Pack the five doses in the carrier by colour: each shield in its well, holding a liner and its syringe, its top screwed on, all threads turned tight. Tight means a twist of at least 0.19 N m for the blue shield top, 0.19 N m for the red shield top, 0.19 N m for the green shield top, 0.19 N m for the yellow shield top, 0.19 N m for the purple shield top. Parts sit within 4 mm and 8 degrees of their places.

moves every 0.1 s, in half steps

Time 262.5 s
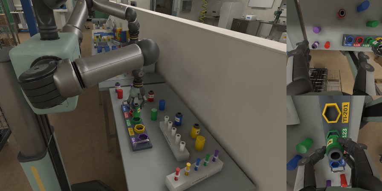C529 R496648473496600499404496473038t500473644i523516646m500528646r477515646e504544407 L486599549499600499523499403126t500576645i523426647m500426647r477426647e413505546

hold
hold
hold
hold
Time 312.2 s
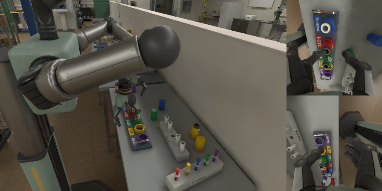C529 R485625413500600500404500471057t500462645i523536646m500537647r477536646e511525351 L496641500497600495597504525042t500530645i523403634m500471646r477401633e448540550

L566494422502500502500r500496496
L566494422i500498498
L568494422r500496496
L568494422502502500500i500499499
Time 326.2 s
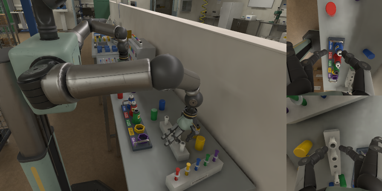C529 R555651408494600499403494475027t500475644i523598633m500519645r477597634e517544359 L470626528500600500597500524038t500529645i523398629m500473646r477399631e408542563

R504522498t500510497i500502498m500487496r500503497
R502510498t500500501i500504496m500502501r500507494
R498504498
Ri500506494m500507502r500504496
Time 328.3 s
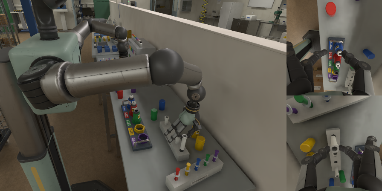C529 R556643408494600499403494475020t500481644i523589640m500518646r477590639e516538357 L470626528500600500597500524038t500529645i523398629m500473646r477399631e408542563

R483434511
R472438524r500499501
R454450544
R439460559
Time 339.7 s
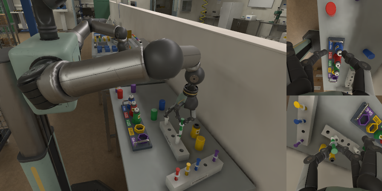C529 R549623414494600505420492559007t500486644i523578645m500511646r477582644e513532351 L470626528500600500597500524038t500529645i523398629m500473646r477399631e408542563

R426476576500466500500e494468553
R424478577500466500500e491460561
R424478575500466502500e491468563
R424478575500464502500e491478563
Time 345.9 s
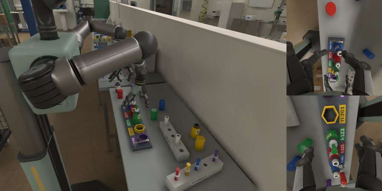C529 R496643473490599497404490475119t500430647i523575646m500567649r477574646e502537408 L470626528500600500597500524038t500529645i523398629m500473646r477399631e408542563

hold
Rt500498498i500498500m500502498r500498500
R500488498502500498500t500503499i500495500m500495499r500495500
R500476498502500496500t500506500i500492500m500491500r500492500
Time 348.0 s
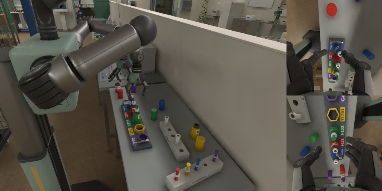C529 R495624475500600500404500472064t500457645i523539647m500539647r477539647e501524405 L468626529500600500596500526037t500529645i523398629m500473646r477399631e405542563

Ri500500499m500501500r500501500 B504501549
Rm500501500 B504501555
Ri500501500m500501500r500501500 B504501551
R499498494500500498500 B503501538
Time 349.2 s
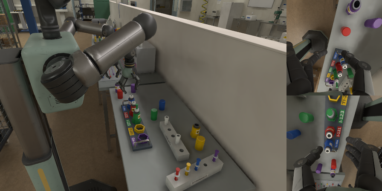C529 R484624493500600500411500455062t500459645i523539647m500539647r477539647e502524426 L448626541500600500590500544038t500529645i523398629m500473646r477399631e380542563

hold
R502484496
R505468494
R523464486
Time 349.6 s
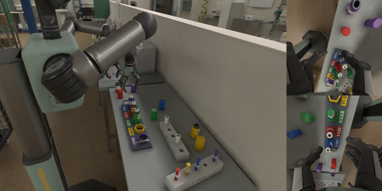C529 R485621492500600500411500455062t500459645i523539647m500539647r477539647e502522424 L448626541500600500590500544038t500529645i523398629m500473646r477399631e380542563

R542470476500498500500
R567490464
R585512457498498502500
R594522452
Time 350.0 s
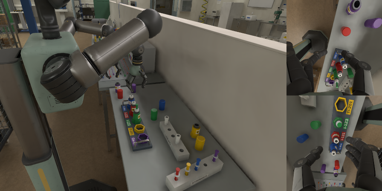C529 R498619486500600500411500454062t500459645i523539647m500539647r477539647e508521416 L448626541500600500590500544038t500529645i523398629m500473646r477399631e380542563

R596524452500498500500
R596524452500498500500
R596522452500496500500e523510466
R596522450e519508468
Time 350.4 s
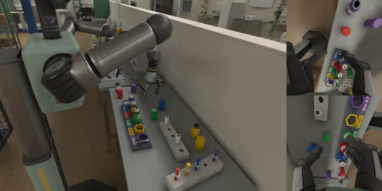C529 R520625476499600499412499452062t500459645i523539647m500539647r477539647e515523407 L448626541500600500590500544038t500529645i523398629m500473646r477399631e380542563

R594522450500498502500
R596524452
R598524452500498500500
R598524452500496500500
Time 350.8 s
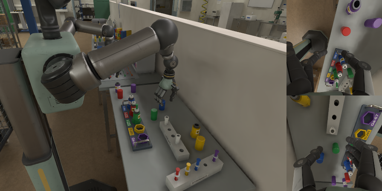C529 R541630465497600499413497451062t500459645i523539647m500539647r477539647e519527401 L448626541500600500590500544038t500529645i523398629m500473646r477399631e380542563

R596524452e519542492
R596522452500498500500e522556494
R596522452500498500500e516558505
R596524450498498500500e508558519
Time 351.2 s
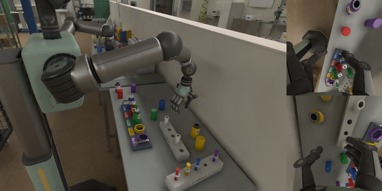C529 R562635455496600499414496449062t500459645i523539647m500539647r477539647e523537399 L448626541500600500590500544038t500529645i523398629m500473646r477399631e380542563

R592526452498498500500e501564534
R577536461500498500500e495566541
R560546469e490572543 L498498498
R535548481e491562535
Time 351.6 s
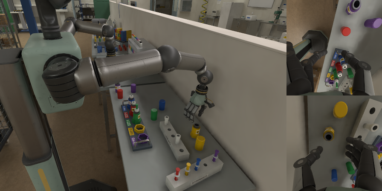C529 R580643447495600498415495448062t500459645i523539647m500539647r477539647e523550406 L448626541500600500590500544038t500529645i523398629m500473646r477399631e379542563

R513546489e492550523
R501532494e493534515
R498514496e495520510
R498502496e497510508
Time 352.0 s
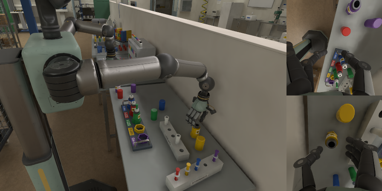C529 R582650446496600498415495448062t500459645i523539647m500539647r477539647e522557408 L448626541500600500590500544038t500529645i523398629m500473646r477399631e379542563

Re497506506
hold
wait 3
R494498495
hold
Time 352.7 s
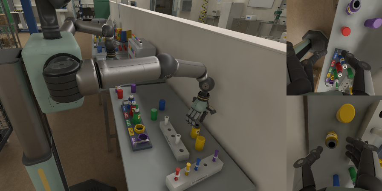C529 R582651446496600498415495448062t500459645i523539647m500539647r477539647e522556408 L448626541500600500590500544038t500529645i523398629m500473646r477399631e380542563

hold
hold
R502508498t500502500i500498500m500498500r500498500
R506518499t500501500i500499500m500499500r500499500
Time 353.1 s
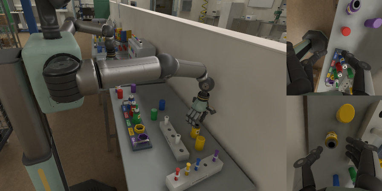C529 R582651446496600498415496448062t500459645i523539647m500539647r477539647e522557408 L448626541500600500590500544038t500529645i523398629m500473646r477399631e380542563

R504532502500498500500t500505500i500497500m500497500r500497500
R502540500t500503500
R498542496t500505500i500495500m500495500r500495500
R496536494i500498500m500498500r500498500
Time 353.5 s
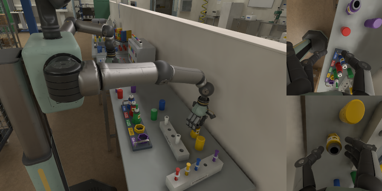C529 R583659447496600497415495447055t500463645i523536647m500536647r477536647e519566413 L448626541500600500590500544038t500529645i523398629m500473646r477399631e380542563

R496522494t500507498i500496499m500496499r500496499
R496512496t500502500i500498500m500498500r500498500
R496502496502500500500t500504500i500497500m500498500r500497500
R494500497t500499500i500499500r500499500
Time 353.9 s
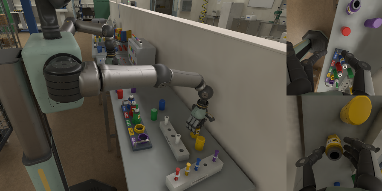C529 R583663447496600498415495447048t500467645i523533647m500533646r477533647e518569413 L448626541500600500590500544038t500529645i523398629m500473646r477399631e380542563

Rt500499500
Rt500498500
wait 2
Rt500503500i500497500m500497500r500497500
Rt500505500i500495500m500495500r500495500
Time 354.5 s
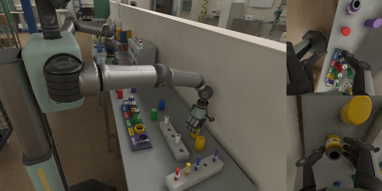C529 R583663447496600498415496447046t500467645i523531646m500531647r477531646e518569413 L448626541500600500590500544038t500529645i523398629m500473646r477399631e380542563

Rm500495500
R498498494t500505500i500495500m500495500r500495500
Rt500499500i500495500m500495500r500495500
R496498496i500495500m500500499r500495500
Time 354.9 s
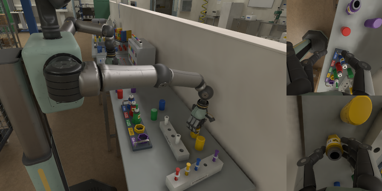C529 R583663447496600498415496447041t500469645i523525646m500528647r477525646e518569413 L448626541500600500590500544038t500529645i523398629m500473646r477399631e380542563

Ri500495500m500500499r500495500
Ri500495500r500495500
Ri500496500r500495500
Ri500496500m500501500r500495500
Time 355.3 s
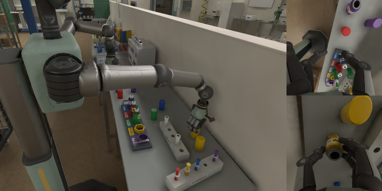C529 R583663447496600498415496447043t500468645i523519646m500529646r477519646e518569413 L448626541500600500590500544038t500529645i523398629m500473646r477399631e380542563

Ri500496500r500495500
Ri500496500r500495500
Ri500495500r500501500
Rt500506499i500498499m500498500r500497499
Rt500516496i500493497m500492499r500492497
Rt500523493i500489496m500488498r500488496
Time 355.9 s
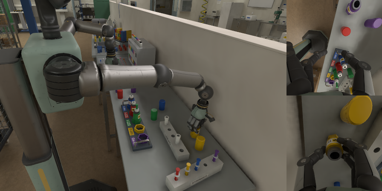C529 R583663447496600498415496447039t500471644i523516646m500528646r477516646e518569413 L448626541500600500590500544038t500529645i523398629m500473646r477399631e380542563

Ri500489496r500489496
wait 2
Rm500490497
R494494495
R494482495t500521492m500489497e498498502
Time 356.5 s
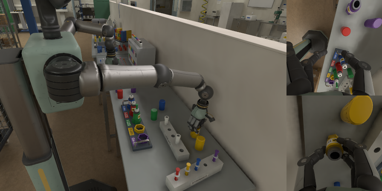C529 R583663447496600498415496447037t500472644i523515646m500527646r477514646e518569413 L448626541500600500590500544038t500529645i523398629m500473646r477399631e380542563

R496466494
R498442496t500524491i500488495m500487497r500489496
R496426496t500526489i500486494m500485496r500487495
R490416495500502500500t500528488i500485493m500484495r500487494
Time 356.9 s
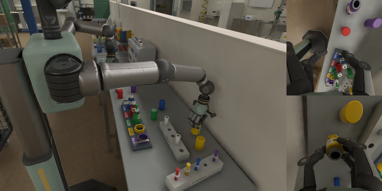C529 R584654447496600498415496447037t500473644i523515646m500527646r477513646e520562411 L448626541500600500590500544038t500529645i523398629m500473646r477399631e379542563

R477418494500504500500t500529488i500483493m500482495r500485494
R459430495500506500500
R440442497500508500500
R416456501500510500500
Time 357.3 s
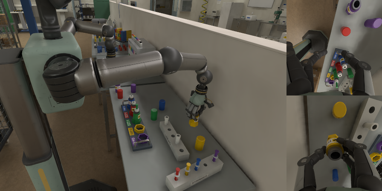C529 R576640447496600498413496451037t500473644i523515646m500527646r477513646e525547400 L448626541500600500590500544038t500529645i523398629m500473646r477399631e379542563

R398472503500512500500
R388482505500514502500e508470447
R388486505500516502500e503474464
R390490505500516502500e502484474
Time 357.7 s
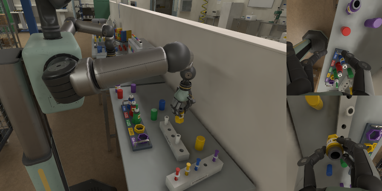C529 R554637449497600499408496460037t500473644i523515646m500527646r477513646e527541386 L448626541500600500590500544038t500529645i523398629m500473646r477399631e379542563

R392492505500516502500e499482484
R390490503500516502500e497482492
R390490503500516502500e498490498
R390490503500514502500e500502502
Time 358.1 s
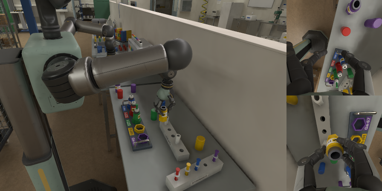C529 R531636450496600499404496472037t500473644i523515646m500527646r477513646e527538382 L448626541500600500590500544038t500529645i523398629m500473646r477399631e379542563

R392490503500514502500e499504510
R396492505500514502500e498500518
R404498504500514500500e491484531
R424514502500512500500e493492531
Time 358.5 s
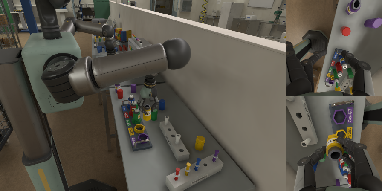C529 R509636452496600500402496482037t500473644i523515646m500527646r477513646e526537386 L448626541500600500590500544038t500529645i523398629m500473646r477399631e380542563

R448530500500508502500e498512524
R474540498e502530520
R490540497e501528516
R498526496e499518512
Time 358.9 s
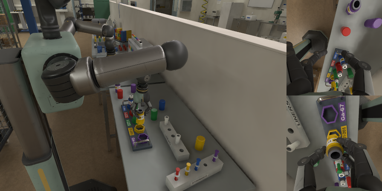C529 R502645453495600500401495485037t500473644i523515646m500527646r477513646e526541390 L448626541500600500590500544038t500529645i523398629m500473646r477399631e380542563

R498508496e499508506
R498498498e498502504
hold
Rm500481494
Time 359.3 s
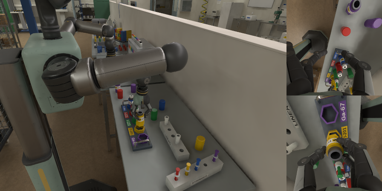C529 R501647453495600500401495485037t500473644i523515646m500527646r477513646e526542391 L448626541500600500590500544038t500529645i523398629m500473646r477399631e380542563

hold
hold
hold
R500492496
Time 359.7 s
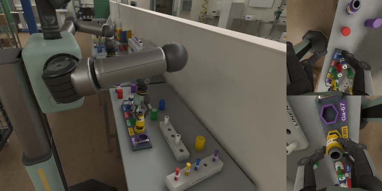C529 R502647453495600500401495485037t500473644i523515646m500527646r477513646e526542391 L448626541500600500590500544038t500529645i523398629m500473646r477399631e380542563

R502492498
hold
hold
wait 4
R496502496500500502500
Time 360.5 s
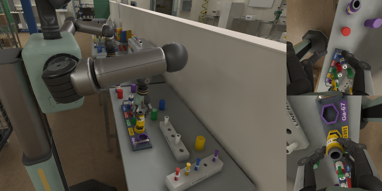C529 R502647453495600500401495485037t500473644i523515646m500527646r477513646e526542391 L448626541500600500590500544038t500529645i523398629m500473646r477399631e380542563

R494512495500500504500
R494518495
R496518496502500502500
R496516498
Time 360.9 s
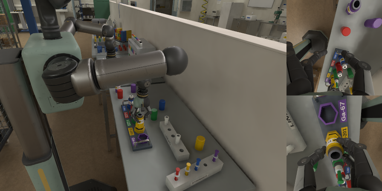C529 R501652452493600500401493485037t500473644i523515646m500527646r477513646e527546391 L448626541500600500590500544038t500529645i523398629m500473646r477399631e380542563

R498512498
R498512498500500500500
R498516496
R500516498
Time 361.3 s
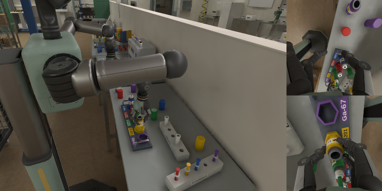C529 R501656452493600500401493485037t500473644i523515646m500527646r477513646e527549391 L448626541500600500590500544038t500529645i523398629m500473646r477399631e380542563

R500514498
R498506498
R498498496
hold
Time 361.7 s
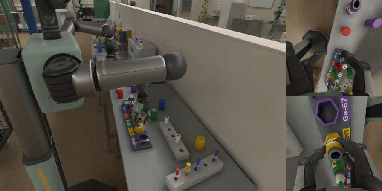C529 R501659452493600500401493485037t500473644i523515646m500527646r477513646e527551392 L448626541500600500590500544038t500529645i523398629m500473646r477399631e380542563

hold
Lt500501500m500499500
Lt500507502i500504503m500493502r500502501
Ri500484494m500480493r500487495 Lt500522505i500512510m500481504r500511508
Lt500537503i500521514m500465503r500515511
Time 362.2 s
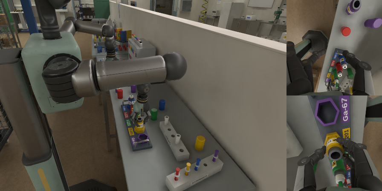C529 R501659452493600500401493485037t500473644i523515646m500527646r477513646e527551392 L448626541500600500590500544052t500536647i523402633m500466649r477405635e380542563

Lt500536499i500523513m500465499r500517510
Lt500529495r500511505
Lt500517495i500509504m500485496
Lr500500499
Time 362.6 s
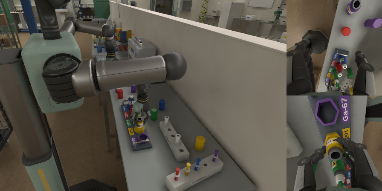C529 R501659452493600500401493485036t500473644i523515646m500527646r477513646e527551392 L448626541500600500590500544123t500572646i523424646m500431648r477426648e380542563

Li500502501r500497498
R500502498t500522492i500488495m500485495r500490496 L498496498t500500499i500503500m500501499r500501498
Rt500508498i500496499m500495499r500496499 L498482498t500495500i500506500m500505500r500504498e500488498
R500502498t500499500i500501500m500500501r500501500 L500470504500498500500t500492500i500508500m500508500r500507498e501472494
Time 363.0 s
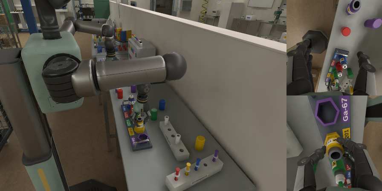C529 R501659452493600500401493485037t500473644i523515646m500528646r477513646e527551392 L448625542500600500590500544126t500573645i523429647m500430647r477430649e379541562

R500504498m500501500 L502472518500494500500t500490500i500509500m500510500r500508498e498474494
R500502498t500499500r500501500 L501486536498490500500t500490500i500510500m500510500r500508499e496486494
R500490496i500501500m500500499 L501510558498486502500t500492500i500510500m500510500r500509499e500498498
R500472496t500497500i500502500m500502500r500503500 L502534574498482502500t500493500i500510500m500510500r500509500
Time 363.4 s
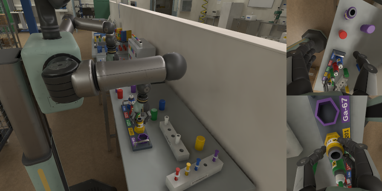C529 R501658452493600500401493485041t500470644i523517647m500530646r477515646e527551392 L448622549499600499587501550102t500561645i523441647m500442647r477441647e378538562

R503448492t500493500i500508500m500507500r500509500 L503548586500478502500t500494500i500511500m500511500r500510500
R511432485t500489500i500517499m500511500r500518499e500450476 L504552590500476502500t500494500i500511500m500511500r500511500e517522507
R526428470t500490501i500518499m500509500r500522499 L502552590500476502500t500493500i500511500m500511500r500511500e521524508
R540434454500500498500t500494501i500511500m500504500r500513500 L501554586500478502500t500492500i500510500m500505500r500511500e529524508
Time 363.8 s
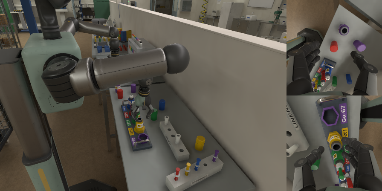C529 R504646450493600500401493485059t500462644i523532646m500539646r477532646e527541386 L450634569498600497577503564082t500555646i523455647m500455647r477454647e381543563

R557448439t500499500m500499500r500505500 L502558572500482502500t500491500i500504500m500505500r500505500e531522507
R566464430500500498500t500501500 L502560550500486502500t500491500i500503500m500504500r500504500e531524507
R572474428500500498500t500502500m500497500r500499500 L502556528502492500500t500491500e525526506
R572478426500500498500 L501548510t500499500i500503500r500503500e514526505
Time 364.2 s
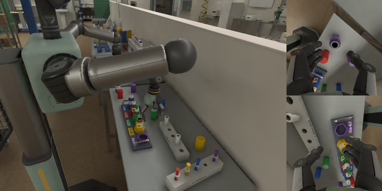C529 R517637436495600501401495485059t500461645i523536647m500538646r477537646e527535368 L450647581496600496570505572067t500545646i523460647m500460647r477460647e386548564

R572478426500500496500m500498500 L498530502i500501500r500501500e508516501
R572478426t500501500 L498514498t500499500e504512502
R570478426498500496500 Lt500496500
R572476428
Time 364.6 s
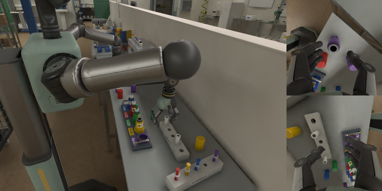C529 R533632420497600501401497485057t500462645i523536647m500536646r477536646e524533352 L450651582497600497570504572066t500544646i523461647m500461647r477461647e386551565

R572480426500500496500 Lt500501500
R572478428 Lt500497499i500502499m500503499r500502499
R568480428500502496500 Lt500499500i500500499m500501500r500500499
R563480435 Lt500497499i500501500m500501500r500501500
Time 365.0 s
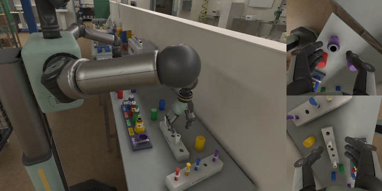C529 R549628405499600501401499486057t500462645i523536647m500536646r477536646e521533341 L450652582497600497570504572062t500542645i523462646m500462646r477462646e386551565

R550480448500500498500 Lt500499499i500499500m500499500r500499500
R535484463e491488493 Lt500499500
R518488478e496490500
R507490491
